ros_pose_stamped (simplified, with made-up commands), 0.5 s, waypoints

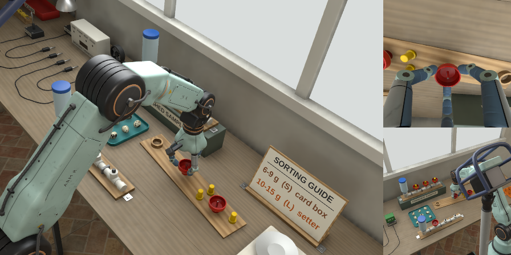R 503 104 61, 1 0 -100, 33 94 0, 45, tips 0 -30 146, 27 16 146, -26 15 146. Base. Camera -85 -510 927, 53 56 -64, 79 -60 12
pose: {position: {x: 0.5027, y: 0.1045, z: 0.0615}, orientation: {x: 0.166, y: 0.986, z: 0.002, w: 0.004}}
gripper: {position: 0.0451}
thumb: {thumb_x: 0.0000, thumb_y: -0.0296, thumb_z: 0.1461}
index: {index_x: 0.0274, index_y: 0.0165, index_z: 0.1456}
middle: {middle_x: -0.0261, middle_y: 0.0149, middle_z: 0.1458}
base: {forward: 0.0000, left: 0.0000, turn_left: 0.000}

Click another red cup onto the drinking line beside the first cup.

pose: {position: {x: 0.4403, y: 0.1632, z: 0.1382}, orientation: {x: 0.139, y: 0.990, z: -0.001, w: 0.001}}
gripper: {position: 0.0305}
thumb: {thumb_x: 0.0000, thumb_y: -0.0071, thumb_z: 0.1367}
index: {index_x: -0.0002, index_y: 0.0001, index_z: 0.1313}
middle: {middle_x: 0.0011, middle_y: -0.0007, middle_z: 0.1312}
base: {forward: -0.0002, left: 0.0000, turn_left: 0.000}
